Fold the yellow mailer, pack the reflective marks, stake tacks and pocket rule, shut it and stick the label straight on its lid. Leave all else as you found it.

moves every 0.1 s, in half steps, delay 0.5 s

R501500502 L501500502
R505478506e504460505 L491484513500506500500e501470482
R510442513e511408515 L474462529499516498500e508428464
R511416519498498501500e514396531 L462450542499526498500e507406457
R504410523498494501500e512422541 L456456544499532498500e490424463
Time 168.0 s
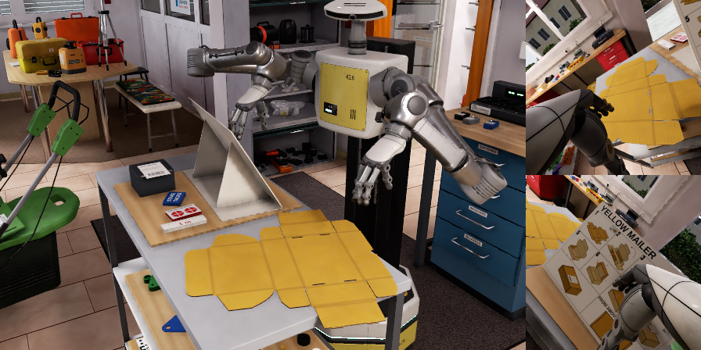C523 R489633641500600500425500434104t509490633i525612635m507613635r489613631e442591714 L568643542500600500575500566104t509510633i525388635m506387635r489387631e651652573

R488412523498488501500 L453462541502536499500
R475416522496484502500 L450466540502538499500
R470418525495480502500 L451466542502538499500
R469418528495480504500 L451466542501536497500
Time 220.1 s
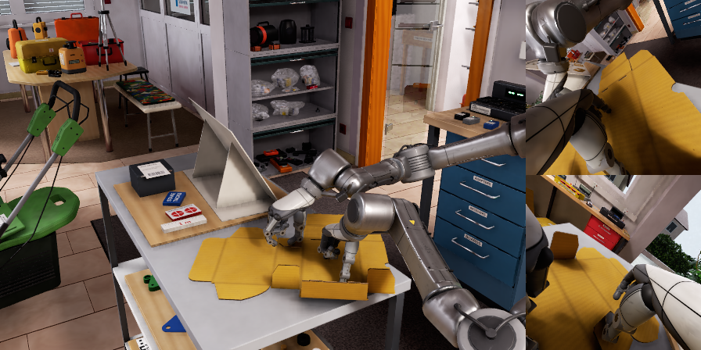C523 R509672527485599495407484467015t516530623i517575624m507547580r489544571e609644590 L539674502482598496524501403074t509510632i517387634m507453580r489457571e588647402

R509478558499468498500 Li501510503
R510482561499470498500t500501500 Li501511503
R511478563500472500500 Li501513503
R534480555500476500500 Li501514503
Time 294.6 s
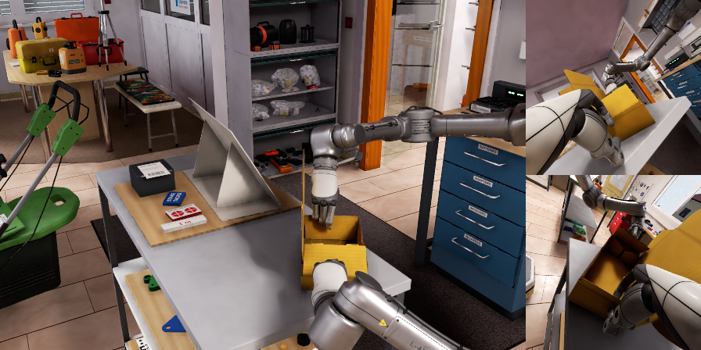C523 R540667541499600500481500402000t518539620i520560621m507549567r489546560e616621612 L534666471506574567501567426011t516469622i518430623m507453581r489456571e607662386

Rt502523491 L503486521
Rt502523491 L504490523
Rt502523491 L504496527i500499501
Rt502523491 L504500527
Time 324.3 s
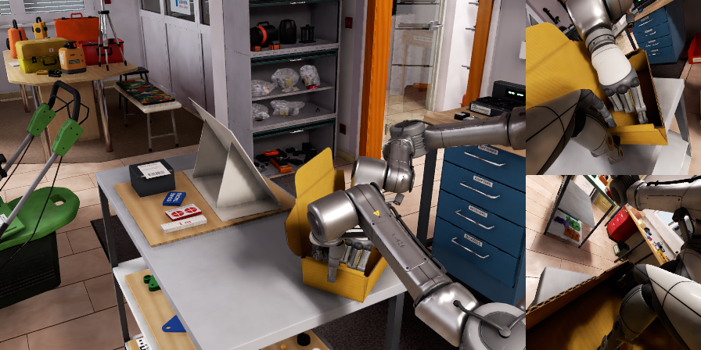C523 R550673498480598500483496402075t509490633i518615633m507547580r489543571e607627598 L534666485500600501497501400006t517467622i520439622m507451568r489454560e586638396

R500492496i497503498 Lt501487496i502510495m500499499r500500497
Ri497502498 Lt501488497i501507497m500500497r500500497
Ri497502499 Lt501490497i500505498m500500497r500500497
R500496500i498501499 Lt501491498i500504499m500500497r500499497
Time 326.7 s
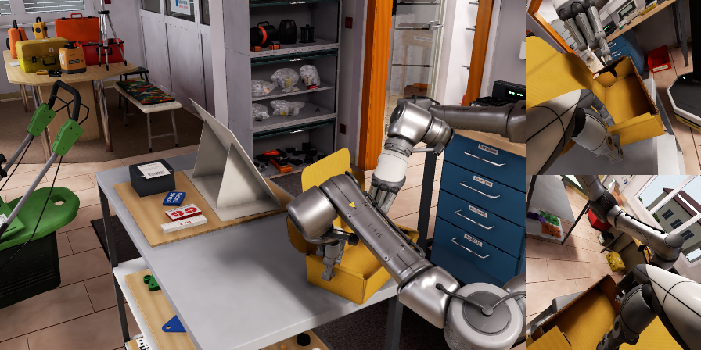C523 R566641507479598504459495409065t510495634i516607636m507547580r489543571e612611610 L535665485501600502456502410003t517464622i519438623m507451568r488454560e581634403

L502498499500500500500t500498499i501503499m500500503r500501502
Lt500494498i501505497m500499500r500500499
Lt500493498i501506497m500499497r500499498
Lt500492497i501507496m500500497r500499497
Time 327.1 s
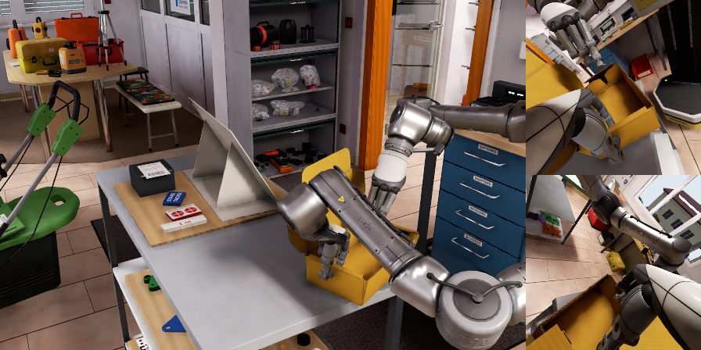C523 R566641506480598504459495409066t510495634i516607636m507547580r489543571e611611610 L536665484501600501440502420005t517466623i519438623m507453570r489454562e579632407

Lt500488496i502511494m500500497r500499498
Lt500488496m500500498r500499498
Lt500488496i502512494m500499498
Lt500489496
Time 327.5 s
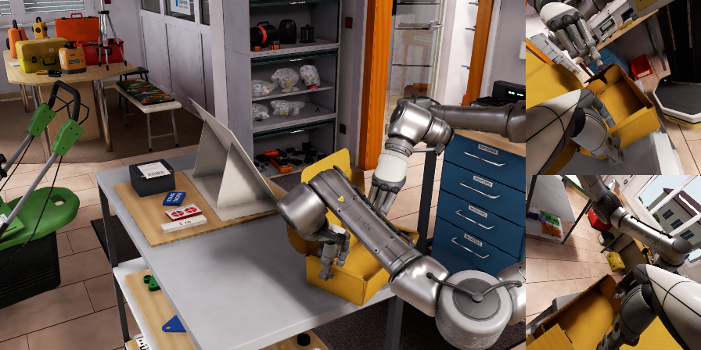C523 R566641506480598504459495409066t510495634i516607636m507547580r489543571e611611610 L536665484502600501440502420005t517466622i519438623m507452573r489455564e579631408

Lt500489497r500500499
Lt500489497i502512494m500500499
Lt500489497
Lt500489496
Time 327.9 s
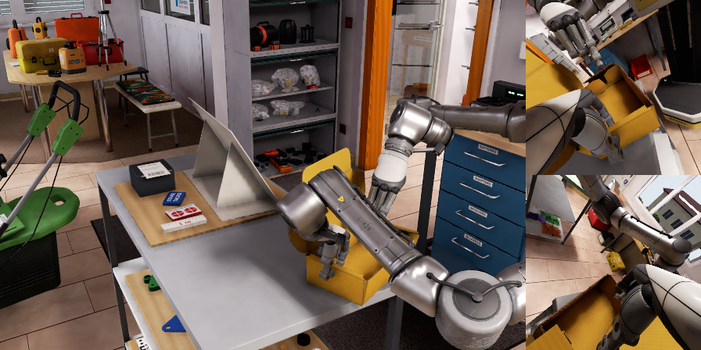C523 R566641506480598504459495409066t510495634i516607636m507547580r489543571e611611610 L536665484502600501440502420003t517464622i519439622m507452569r489454561e579631408

Lt500489496
Lt500489496
R500498504t500499500i500501500 Lt500489496
R487500530495494498500 L497498499500490500500t500489496
R472502559489488496500t500499500i500501500 L492498497500480500500t500489496
R464504576487486495500t500499500 L489498496498476501500t500487496i503514492
R464504576487488495500t500499500i500502499 L489498496499478503500t500484495i503516491
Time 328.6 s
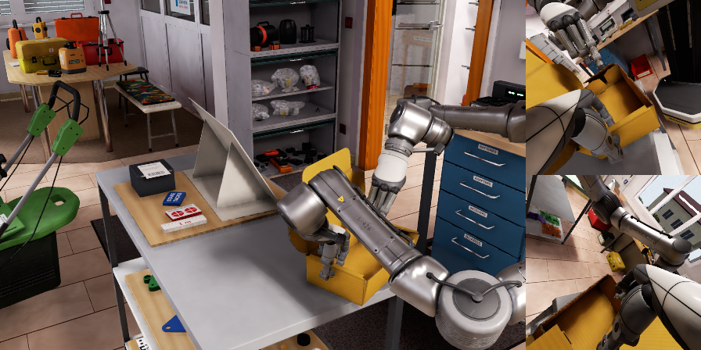C523 R566641506480598504459495409066t510495634i516607636m507547580r489543571e611611610 L536665484502600501440502420003t517464622i519439623m507451568r489454560e579631408

R463504574487488495500i500501500 L489498496501478502500t500481493i504519488
R462504572487486495500t500499500i500502500 L491498495500476500500t501479491i503521486
R462504572487486495500 L490498493500476500500t500484494i501517490r500499499
R462504575487486495500 L489498496501476502500t500485495i502516491
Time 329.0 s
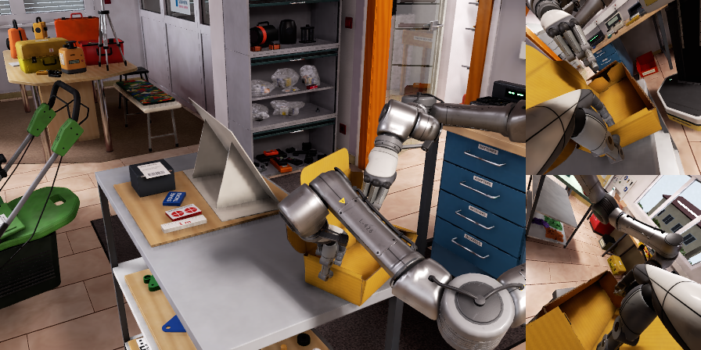C523 R562642514481598498464492407067t509494634i516608636m507547580r489543571e616611615 L534665484502600502448502415003t517464622i519439623m507451567r489454560e580632406

R463506574489486494500t500499500i500501500 L489500496501476502500t500488496i502513492
R462504572489486496500i500503499 L489498496500476500500t499490497i501512493
R462504572488486497500t500499500e489514490 L490498493500476500500t500486495i502515491r500501501
R462504572487486495500 L490498493500476500500t500483493i503517489
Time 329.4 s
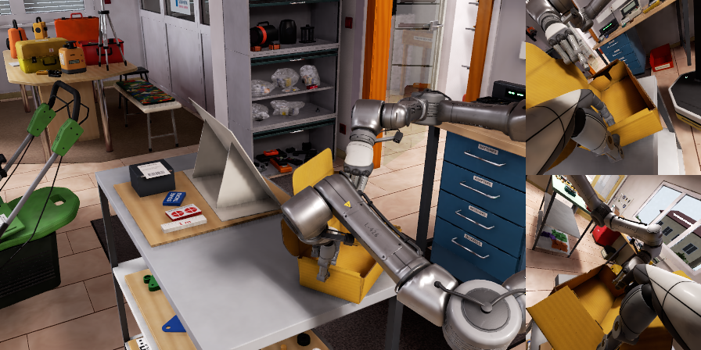C523 R554643530486598487473483405070t509492634i516610635m507547580r489543571e625611622 L532665483501600501463502407001t517463622i520440623m507451567r489454560e581633403

R462504572489488494500t500499500i500501500 L491498495498478501500t500484494i503516490
R466504566489488496500 L491498495498478501500t500487496i503513492
R482502541495492498500 L494498496501486502500t499489497i501512493
Lt500489497i500511494
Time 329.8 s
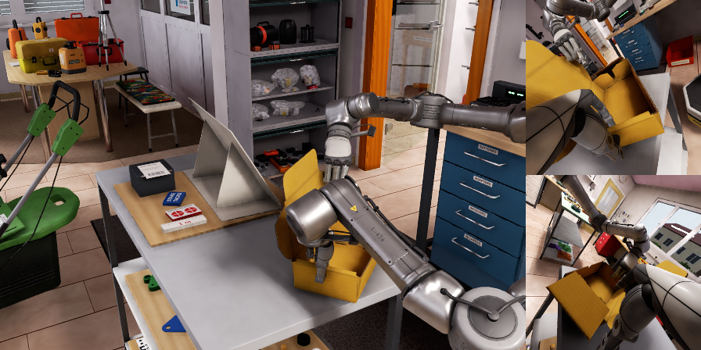C523 R545644545491597476482475405071t509491633i516611635m507547580r489543571e627614624 L529665482501600502479502402002t517464622i519440623m507451567r489453559e582634400

R502496499 Lt500489496
Lt500486495i503514492
R501498497500500500500 Lt500489496i501511493
Lt500489496
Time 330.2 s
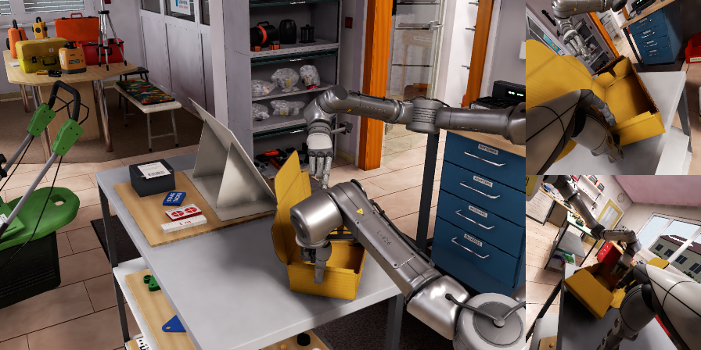C523 R538646560497594466490466407073t509490633i516611635m507547580r489543571e623616620 L527665481501600501495501400001t517464622i523441623m507451567r489454560e584635398

Lt500486495i503514492
R504498498 Lt500489496i501511493
Lt500489497i501511494
Lt500488496i503512493
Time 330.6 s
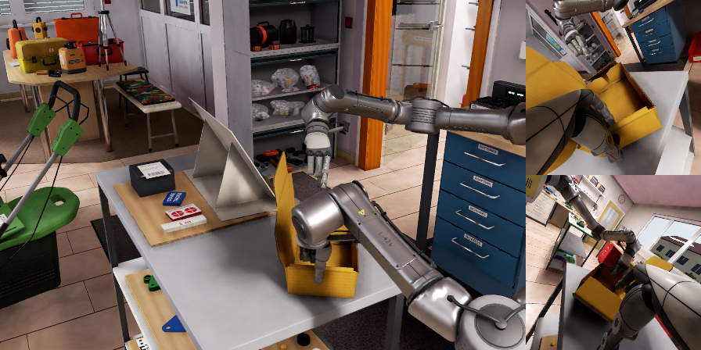C523 R538646560497594467490466406072t509490633i516611635m507547580r489543571e622617619 L527665481500600502496502400001t517464622i520441622m507451567r489454560e584636397

R502498499 L501500497t500485494i503515491
Lt500486494i502514491
Ri501501500m500500501 Lt500490497i499510494
Ri503502500m499501512r500499505 Lt500490497
